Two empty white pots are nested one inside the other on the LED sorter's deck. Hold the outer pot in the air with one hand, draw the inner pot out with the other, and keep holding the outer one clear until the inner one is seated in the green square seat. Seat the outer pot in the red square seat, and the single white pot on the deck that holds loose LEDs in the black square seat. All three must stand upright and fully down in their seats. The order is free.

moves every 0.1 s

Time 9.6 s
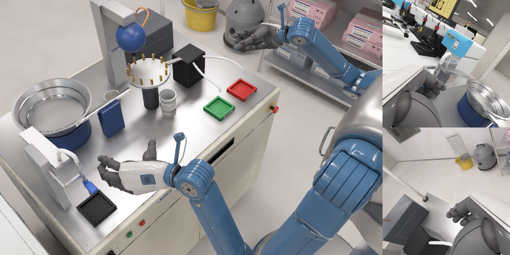C549 R547722560409541496512536592136t521485675i530648677m506649678r482650673l460647646e682762535 L449721416463545581591499542136t521515675i530352677m506351678r482350673l460353646e550787340

R501499499 L501499499
hold
Ri501500500m501500500r500485502l500497502
Ri503500500m502500500r501441491l502469509
Rm503500500r502417458l509424494
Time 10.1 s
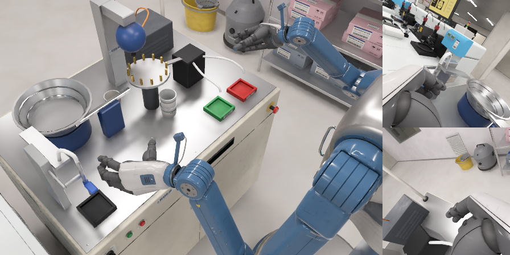C549 R547722559409541496512537592136t521485675i532648677m507649678r483604669l462623654e682762535 L449721416463545581591499542136t521515675i530352677m506351678r482350673l460353646e550787340

Ri502501500r503433425l510416454
Rr502472437l506449436
Rr501496469l501488453
Rr501500493l500501483
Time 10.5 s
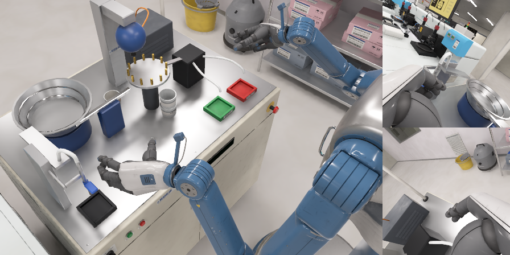C549 R547722559409541496512537592136t521484675i533648677m509649678r485557596l469554590e682762535 L449721416463545581591499542136t521515675i530352677m506351678r482350673l460353646e550787340

Rr501500497l500502494
Rr500500498l501501496
Rl501500497 Li501500500m501500500r500515502l500503502
Rl501500498 Li503500500m502500500r501559491l502531509
Lm503500500r502583458l509576494
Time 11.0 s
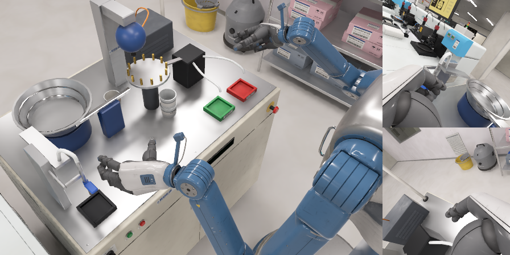C549 R547722559409541496512537592136t521484675i533648677m509649678r486557594l470555585e682762535 L449721416463545581591499542136t521515675i531352677m507351678r482377674l461364651e550787340

Li502499500r503567425l510584454
Lr502529437l506551436
Ll501512453
Lr501500493l500499483
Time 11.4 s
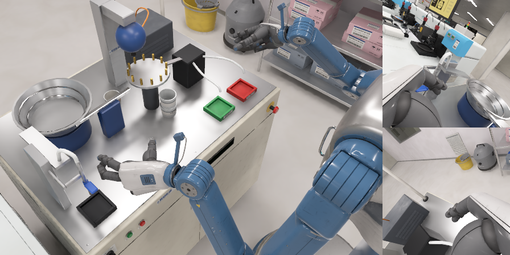C549 R547722559409541496512537592136t521484675i533648677m509649678r486557594l470555585e682762535 L449721416463545581591499542136t521516675i533352677m509351678r485443597l469446592e550787340

Ri501499500 Li501501500r501500497l501499493
R496499496501500500500t500504501i501496501m500496500 L503500504500502500500t500496501i501504501m500504500l501499495
R488499489503500498500t500507501i500494500m500493500 L506501510499506500500t500493501i500506500m500507500
R478499480505500497500t500509501i500495499m500490500 L509503517498511500500t500491501i500505499m500510500
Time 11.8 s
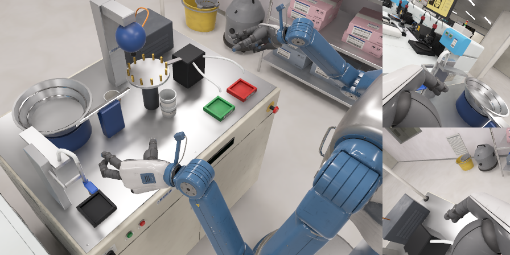C549 R544722558409542496512535593133t521489676i534641679m509645678r486557594l470555585e679763535 L450721418466546582592499538133t521511676i534359679m509355678r486443594l470445585e550787339

R468498472507501495500t500509500i500494498m500490500e457498501 L511504523497516499500t500490500i500506498m500510500
R462500466507501494500t500510500i500493499m500490500e448496500 L513505528497519499500t500490500i500507499m500510500
R459500464508501494500t500510500i500491500m500490500e445495497 L514505530497519499500t500490500i500509500m500510500
R459503465508501494500t500510500m500489500e445495493 L515505531497520500500t500490500m500511500
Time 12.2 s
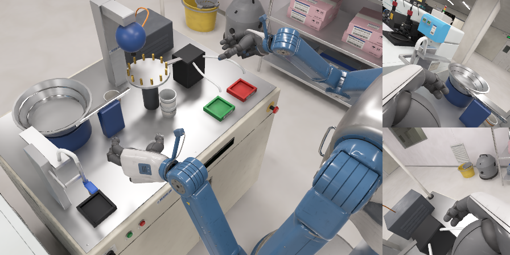C549 R529723545413549502516524596109t522502677i533631678m509632678r486557594l470555585e660761535 L456724430488550586599499515108t522498676i533369678m509369678r486443594l470445585e544784335

R460503465507501494500t500506500i500494500m500495500e446494490 L516504531497520500500t500494500i500506500m500505500
R460504465506501494500t500505500i500495500m500495500e447493488 L517505532497520500500t500495500i500505500m500505500
R460505464507501494500t500503500i500498500m500498500r500500499l500500499e448491486 L516504532497520501500t500497500i500502500m500502500
R460507465507502494500t500508500i500497500m500496499r500501497l500501497e450490484 L516504533497520501500t500492500i500503500m500504499r499499497l500499497
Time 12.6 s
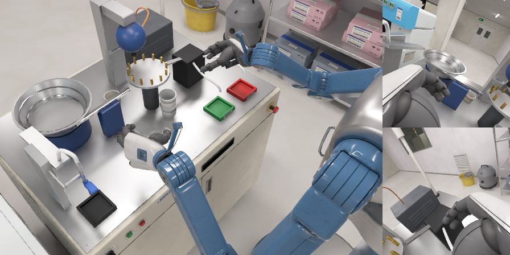C549 R512725531418556510520512597094t522509677i533624678m509624678r486557594l470555585e637758530 L463727443512554583599500486094t522491676i533376678m509376678r486443594l470445585e536780333

R461509466506502494500t500501500i500499500m500499500r500501500l501500500e452490481 L516505533497520501500t500499500i500501500m500501500r499499500l501500500
R463514467505502494500r500500501l501500501e457493479 L516505534497519501500r500500501l500500501
R465521469504502495500e464496477 L516505534497519501500
R469528474503501496500e474501478 L517504534497519502500
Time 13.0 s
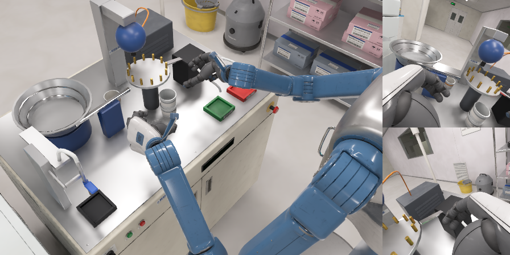C549 R495732518424562518524502597091t522511677i533623678m509623678r486557593l470556585e619755521 L470730457534559574591499459091t522489676i533377678m509377678r486443594l469444585e526775336

R474532481e486505481 L517504535497519502500t500501500
R482531488e495508486 L517504535498519502500
R490524495 L516504534498518503500
R496514498 L514503528498515502500
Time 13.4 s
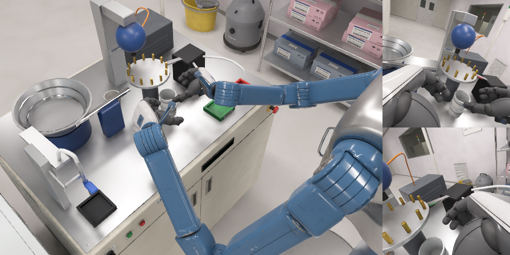C549 R486745512425563519524500597092t522510677i533623678m509623678r486557593l470556585e615757515 L477733470551563559576500435092t521490677i533377678m509377678r486443594l469444585e516770345

R500505500 L511501520499511502500
R502500500 L507500511500506501500
hold
L502499501
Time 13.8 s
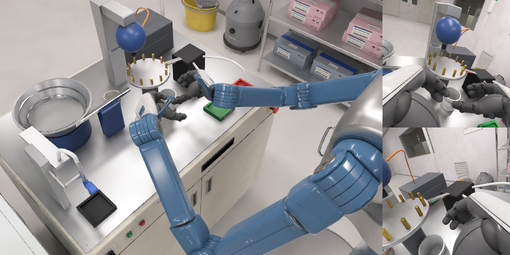C549 R486746512425563518524500597092t522510677i533623678m509623678r486557593l470556585e616758514 L480734476556564552569500427092t521490677i533377678m509377678r486443594l469444585e513768349

hold
hold
hold
hold
R503498500 L503497500
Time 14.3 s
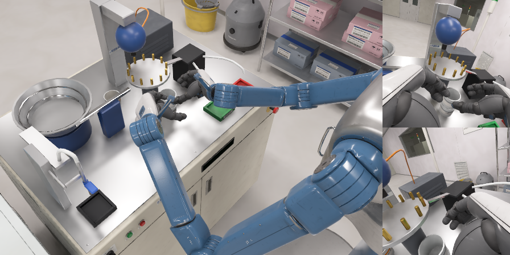C549 R486746512425563518524500597092t522510677i533623678m509623678r486557593l470556585e616758514 L480734476556564553569500428092t521490677i533377678m509377678r486443594l469444585e513768349

hold
hold
hold
R498508502
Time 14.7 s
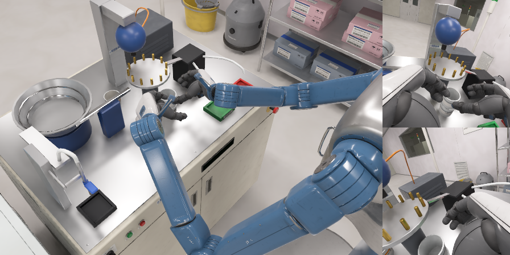C549 R486746512424563518524500597092t522510677i533623678m509623678r486557593l470556585e616758515 L481734476556564553569500428092t521490677i533377678m509377678r486443594l469444585e513768349

R495518504500499500500
R491529505e505506497
R488534506e504505496
R487533505e502505494
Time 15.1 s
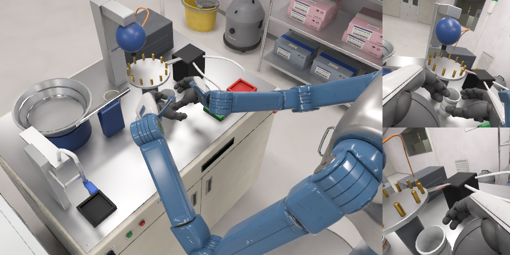C549 R481759514425563518523500597092t522510677i533623678m509623678r486557593l470556585e618761513 L481734476556564553569500428092t521490677i533377678m509377678r486443594l469444585e513768349

R489529503t500502500i500498500m500498500e500505494
R492522502t500505500i500495500m500495500
R494516502i500495500
R495512502t500504500i500498500m500499500
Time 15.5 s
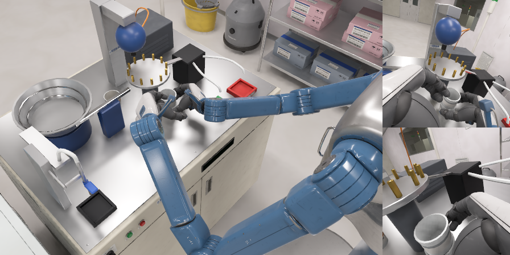C549 R477768515424563518523500597083t522515677i533618678m509619678r486557593l470556585e618763511 L481734476556564553569500428092t521490677i533377678m509377678r486443594l469444585e513768350

R496510501t500501500i500499500m500499500
Rt500503500i500498500m500498500
R501501500t499500500i500499500m500499500
hold
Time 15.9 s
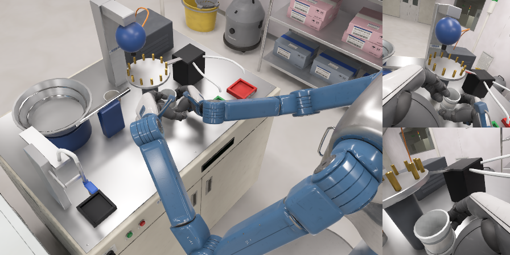C549 R476771515425563518523500597080t521516677i533617678m509618678r486557593l470556585e618763510 L481734476556564553569500428092t521490677i533377678m509377678r486443594l469444585e513768349

Rt500499500
Rt500502500i500498500m500498500
Rt500505500i500495500m500495500
Rt500508500i500492500m500491500
Rt500510500i500490500m500490500
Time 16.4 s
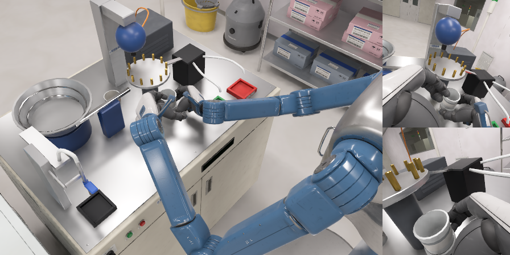C549 R476771515424563518523500597068t521522677i533611678m509611678r486557593l470556585e618763510 L481734476556564553569500428092t521490677i533377678m509377678r486443594l469444585e513768349

Rt500510500i500490500m500490500
Rt500502500i500499500m500501500l500500499
Rt501507499i500498499m500501499r500500496l500500496
Rt501511498i499496499m500499498l501500496
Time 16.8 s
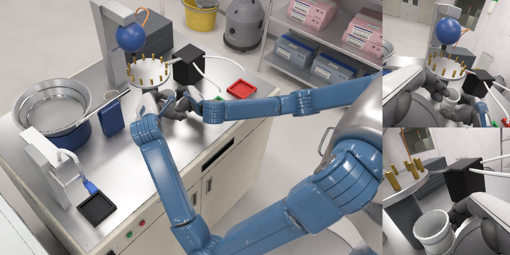C549 R476771515425563518523500597064t521524677i534611678m509608678r486557591l470556582e618763510 L481734476556564553569500428092t521490677i533377678m509377678r486443594l469444585e513768349

Rr500500496l501501496
Rt501511499i499490499m500494499r500500496l501501496
Rr500501496
Rr500501496l500501497
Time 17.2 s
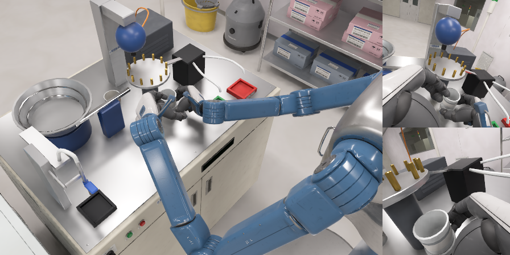C549 R476771515424563518523500597062t521524677i533609678m509606677r486557586l470557577e618763510 L481734476556564553569500428092t521490677i533377678m509377678r486443594l469444585e513768350

Rt501512498m500497499r500501496l500501497
R501497500
R501489500r499501497l500501497 L503498500
R502481500e494492504 L504497499
